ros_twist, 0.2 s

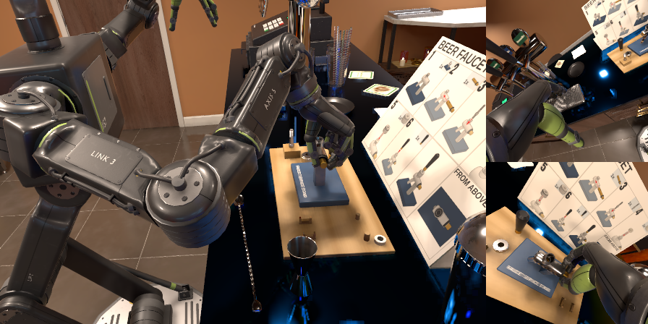R 540 -212 1048, -13 -7 -99, 98 -14 -12, 13, tips 14 33 124, 24 63 125, 7 59 126, -10 43 56, -22 42 51. L 322 261 1250, 0 0 -100, -100 0 0, 96, tips 15 12 123, 21 -106 124, 4 -106 125, -13 -107 122, -28 -104 102. Base. Camera 329 -750 1406, 8 85 -53, 99 -14 -8

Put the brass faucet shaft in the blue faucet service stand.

right_twist: {linear: {x: 0.000, y: 0.000, z: 0.000}, angular: {x: 0.00, y: 0.00, z: 0.00}}
right_gripper: {position: 0.017}
right_thumb: {thumb_x: -0.001, thumb_y: -0.033, thumb_z: 0.002}
right_index: {index_x: 0.002, index_y: 0.022, index_z: 0.001}
right_middle: {middle_x: 0.001, middle_y: 0.022, middle_z: 0.003}
right_ring: {ring_x: 0.000, ring_y: 0.000, ring_z: 0.000}
right_little: {little_x: 0.000, little_y: 0.000, little_z: 0.000}
left_twist: {linear: {x: 0.000, y: 0.000, z: 0.000}, angular: {x: 0.00, y: 0.00, z: 0.00}}
left_gripper: {position: 0.096}
left_thumb: {thumb_x: 0.000, thumb_y: 0.000, thumb_z: 0.000}
left_index: {index_x: 0.000, index_y: 0.000, index_z: 0.000}
left_middle: {middle_x: 0.000, middle_y: 0.000, middle_z: 0.000}
left_ring: {ring_x: 0.000, ring_y: 0.000, ring_z: 0.000}
left_little: {little_x: 0.000, little_y: 0.000, little_z: 0.000}
cmd_vel: {linear: {x: 0.000, y: 0.000}, angular: {z: 0.00}}
